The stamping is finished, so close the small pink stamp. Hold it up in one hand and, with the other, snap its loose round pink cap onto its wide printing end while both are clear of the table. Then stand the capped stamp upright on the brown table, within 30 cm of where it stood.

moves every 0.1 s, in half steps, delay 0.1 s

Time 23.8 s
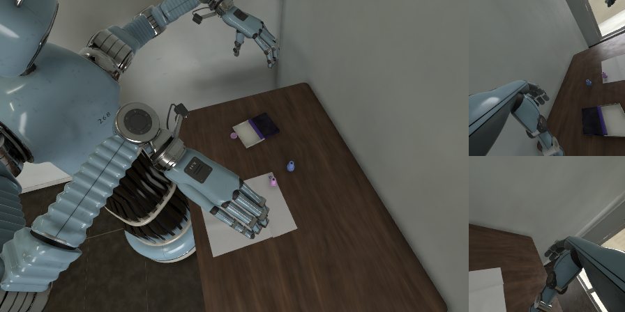C557 R488619297500600500586500449108t516523626i525655627m507655627r489656622l472656603e413583254 L505629431500600500414500552108t516477626i525345627m507345627r489344622l472344603e411616475

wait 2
Lr500512503l500503502
Lr499548501l502530515
Li501500500r500579477l507571508
Lr501574450l509587472
Lr502542453l504559448
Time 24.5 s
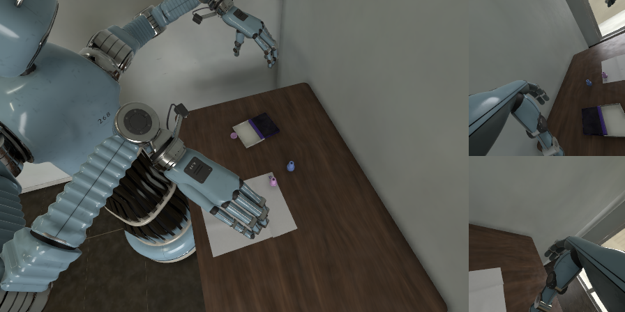C557 R488619297500600500586500449108t516523626i525655627m507655627r489656622l472656603e413583254 L505629431500600500414500552108t516477626i525345627m507345627r488377626l473363614e411616475

Lr501512477l502522458
R500500500 Lr501501496l501503482
Lr501501497l502500497
Ll502500497
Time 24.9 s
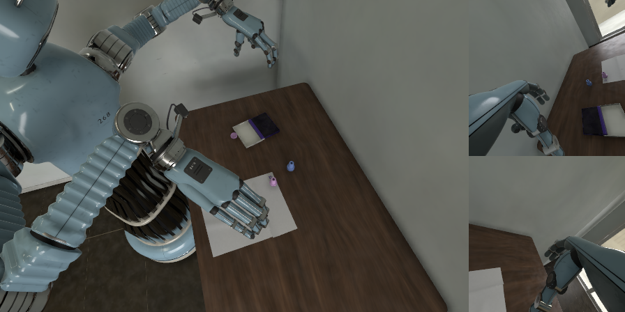C557 R488619297500600500586500449108t516523626i525655627m507655627r489656622l472656603e413583254 L505630431500600500414500552108t516477627i526345627m507345627r490436577l479439569e411616475

Ll501500497
L499498498r500501497
Rr500488503l500497502 Lr500500498l500500498
Rr499453501l502470515
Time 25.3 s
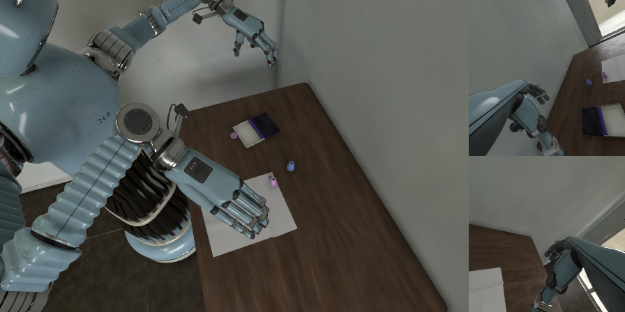C557 R488619297500600500586500449108t516523626i525655627m507655627r489656623l472656603e413583254 L505629430500600500414500552108t516477626i526345627m507345627r491437573l480440565e411616475

Ri501500500r500421477l507429508 Ll501500498
Rr501425450l509413472 Ll501500499
Rr501458453l504441448
Rr501488477l502478458
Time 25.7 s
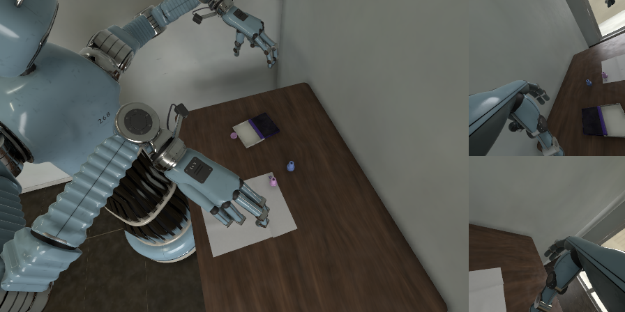C557 R488619297500600500586500449108t516523626i526655627m507655627r489568589l479569597e413583254 L505629430500600500414500552108t516477626i526345627m507345627r491437572l480440563e411616475

Rl501497482
Rr501499497l502500497
Rr501499497l502500497
Rt500501500i500499500m500499500r501499495l501500495 Lt500499500i500501500m500501500
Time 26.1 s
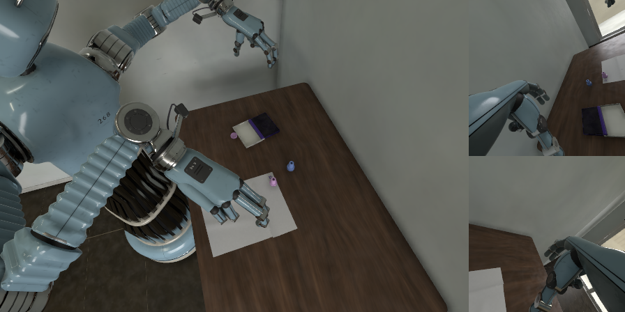C557 R488619297500600500586500449108t516523626i526655627m507655627r490564576l479560567e413583254 L505629430500600500414500552108t516477626i526345627m507345627r491437572l480440563e411616475

R500502500504502500500t500508502i500488500m500488500 L496504497500502500500t500492502i500512500m500512500
R501506502512504501500t500510502r500500498 L493510490500506500500t500490502
R502514504520506503500t500510500i500488500m500488500 L489518483500510500500t500490500i500512500m500512500
R504520503528510506500t500510499i500488500m500488500 L486526476500514500500t500489499i500512500m500512500
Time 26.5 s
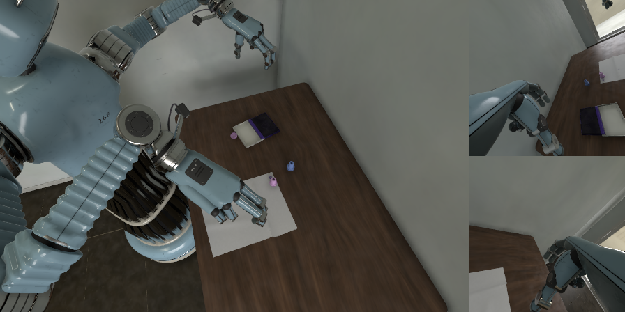C557 R489620298499600506585504447097t516531628i526644627m506644627r491563572l479560563e413584254 L504631429500600500416500554096t516469628i526356627m506356627r491437572l480440563e411617475

R505522504532512506500t500511499i500488500m500488500 L480532470500518500500t500489499i500512500m500512500
R505522506532512506500t500507500i500488500m500488500 L478536466500520500500t500493500i500512500m500512500
R505524506534512505500t500505499i500488500m500488500 L477540464500522500500i500512500m500512500
R504526507533512503500t500505499i500488500m500488500 L477542464500522500500i500512500m500512500
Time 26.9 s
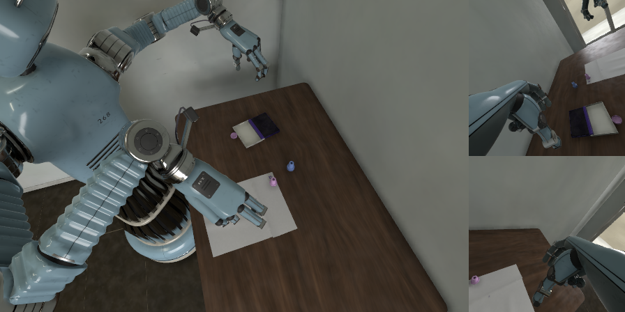C557 R490625300496595530579521443072t516541628i526629627m506629627r491563572l479560563e412589252 L500639422500600500424500565072t516460630i526371627m506371627r491437572l480440563e409621474

R503526505531512504500t500509500i500489500m500489500 L477540464500522500500t500496499i500511500m500511500
R503526505532512506500t500511500i500495500m500495500 L475540463498522501500t500491500i500505500m500505500
R505526506534512505500t500511500i500496500m500496500 L475540463498522501500t500488500i500504500m500504500
R505526506534512505500t500512499 L477540464500522500500t500489500
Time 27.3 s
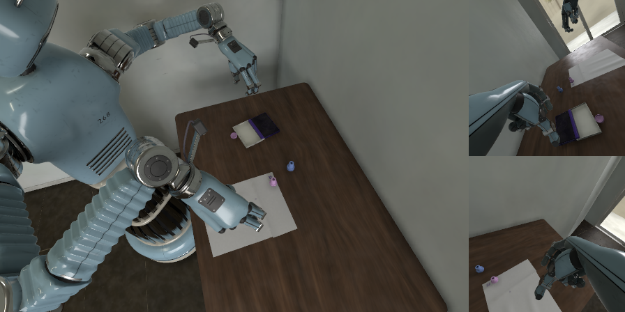C557 R491630303497584554573539443050t516551628i526617627m506618627r491563572l479560563e410596251 L494648415500600500437500577054t516453628i526383627m506382627r491437572l480440563e408626472

R504526507534512505500t500501500 L477540464500522500500t500488499
R504526507534512505500t500505500i499495499m500495499r500500497l501500497 L477540464500522500500t500499500i500502500m500502500
R504528507532512506500t500502500i500499500m500499500r499500500l501500500 L477540464500522500500t500495500i499504499m500505499r499500497l500500497
R504528507532512506500t500508500i500497500m500497500r500500498l501500498 L476542463500522500500t500498500i500501500m500501500r499500500l500500499
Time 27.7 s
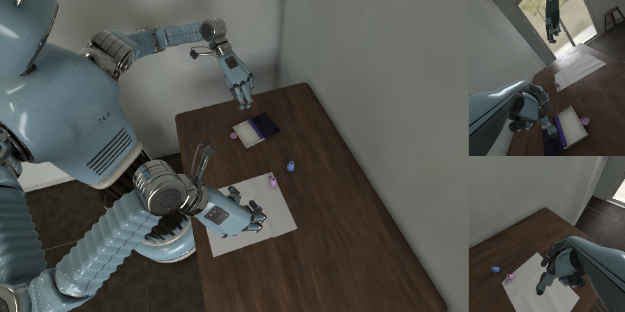C557 R492635305500567574566556449039t516558628i525613627m506614627r491563570l480560561e407604250 L489657407500600500451500587041t516443628i526385627m506385627r491437572l480440563e408630470

R502528508534512505500t500503499i500503500m500503500r500500501l500500501 L477542464500522500500t500493500i500502500m500502500r500500498l501500498
R502526508534512505500t500501500i500501500m501500500 L477538464500522500500t500497499i500497500m500497500r500500502l501500501
R502528508532512506500t500500499i500503500m500502500 L479534468498520501500
R503528510531512504500l501500501 L482530473498518501500
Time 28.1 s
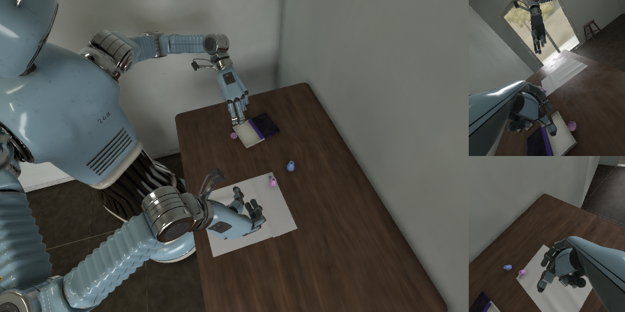C557 R493640308505546588559570460036t516562627i525615627m507615627r491562571l479560562e403613250 L484666399500600500466500594035t516438627i525386627m506386627r491437571l479440562e410633468

R503528510531512504500 L486524480500514500500
R503528510532512506500 L490516485500508500500
R502524508527510504500t500499500 L494508492500504500500
R501516506519508502500
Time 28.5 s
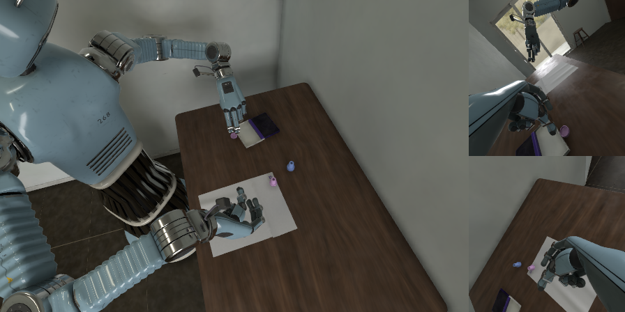C557 R494646310512524596553581473035t516564627i525616627m506615627r491563571l479560563e400622251 L482671395500600500475500597036t516437627i525384627m506384627r491437572l479439563e411636467

R499508503512504501500
L500500500
R500500500
hold
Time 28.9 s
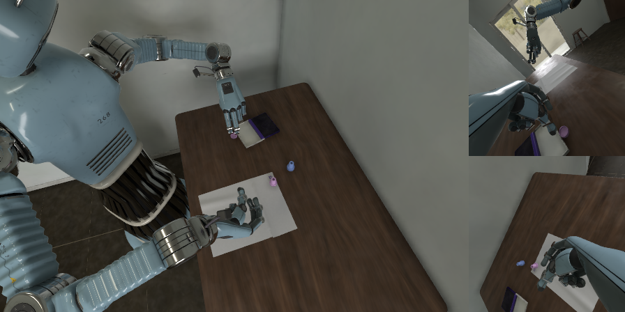C557 R494647311514517598552583478036t516563627i525616627m506615627r491563571l479560563e398626251 L481671395500600500475500597036t516437627i525384627m506384627r491437572l479439563e411636466

hold
L500510500
L500526500500498500500
L502542499500496500500
L502554499500496500500
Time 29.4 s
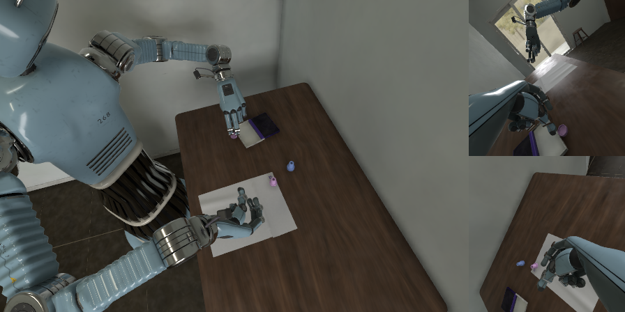C557 R494647311514517597552583478036t516563627i525616627m506615627r491563571l479560563e398626251 L482674395500600500474500597036t516437627i525384627m506384627r491437572l479439563e411637466

L500552500
L501540502
L498528501
L498518501
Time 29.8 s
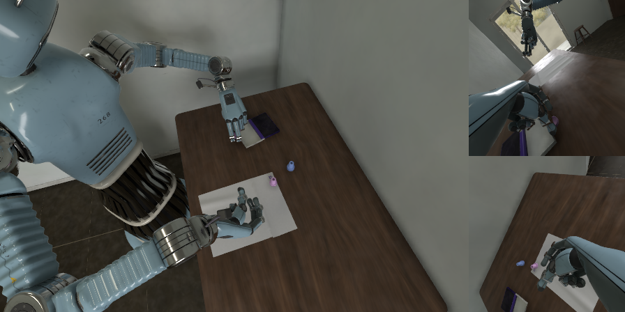C557 R494647311514517597552583478036t516563627i525616627m506615627r491563571l479560563e398626251 L482685395500600500473500596036t516437627i525384627m506384627r491437572l479439563e409641463

L500510500
hold
Li500500501
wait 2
Li501499501
